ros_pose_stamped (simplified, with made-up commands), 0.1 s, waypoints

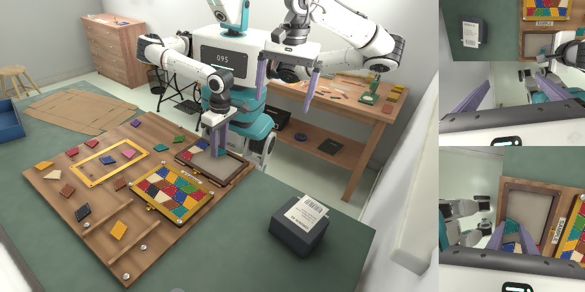R 378 125 40, 0 -1 -100, 99 -14 0, 38. L 330 300 261, 0 0 -100, 0 -100 0, 128. Base. Camera 988 476 602, -69 -39 -61, -51 86 2
right_pose: {position: {x: 0.3775, y: 0.1248, z: 0.0404}, orientation: {x: 0.755, y: 0.656, z: -0.003, w: 0.002}}
right_gripper: {position: 0.0382}
left_pose: {position: {x: 0.3300, y: 0.2999, z: 0.2608}, orientation: {x: 1.000, y: 0.001, z: 0.000, w: 0.001}}
left_gripper: {position: 0.1280}
base: {forward: 0.0000, left: 0.0000, turn_left: 0.000}

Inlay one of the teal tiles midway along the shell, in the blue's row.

right_pose: {position: {x: 0.3779, y: 0.1246, z: 0.0407}, orientation: {x: 0.755, y: 0.656, z: -0.003, w: 0.002}}
right_gripper: {position: 0.0482}
left_pose: {position: {x: 0.3303, y: 0.2993, z: 0.2609}, orientation: {x: 1.000, y: 0.001, z: 0.000, w: 0.000}}
base: {forward: 0.0003, left: 0.0000, turn_left: 0.000}
